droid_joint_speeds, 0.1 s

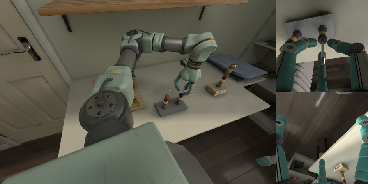R joints 117 18 -103 100 -96 98 138, 451 -34 227, 0 0 -100, 0 100 0, 142, tips 0 -82 147, 71 41 147, -71 41 147. L joints 97 65 -90 111 -124 116 23, 438 356 146, 0 0 -100, 97 26 0, 27, tips 0 22 146, 19 -10 146, -19 -10 146. Torso joints 253. Base. Head 67 46. Camera 57 77 550, 26 64 -72, 92 -38 0

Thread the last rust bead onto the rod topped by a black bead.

[0.00, 0.00, 0.00, 0.00, 0.00, 0.00, 0.00, 0.00, 0.000, 0.000, 0.000, 0.000, 0.000, 0.000, 0.000, 0.000, 0.000, 0.45, -0.01, -0.03, -0.11, 0.01, 0.47, -0.34, 0.80, 0.000, 0.010, 0.005, 0.004, -0.011, 0.004, 0.000, 0.000, 0.000, 0.000, 0.000, 0.000, 0.00, 0.00, 0.00]
